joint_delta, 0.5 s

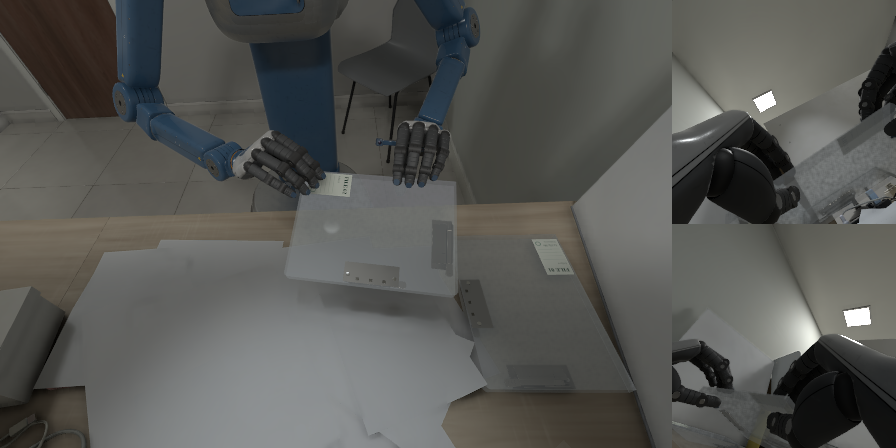R joints 7 28 -48 110 16 18 17, 569 109 887, 50 82 -28, 26 17 95, 14, tips 23 46 176, 29 81 178, 6 80 178, -17 78 172, -39 78 155. L joints -26 40 -11 116 41 36 -15, 582 292 882, 94 -27 -22, -20 9 -98, 13, tips 23 -50 175, 30 -84 179, 6 -83 178, -18 -82 173, -39 -81 155. Torso joints 370. Camera 1087 177 1358, -64 -4 -77, 0 100 -5

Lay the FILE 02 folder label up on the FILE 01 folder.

R540351499431493383473486t496525492i499484494m500491495r500499500l500500500 L535618537423549498616487t500478492i499518493m500507496r501503498l500500500
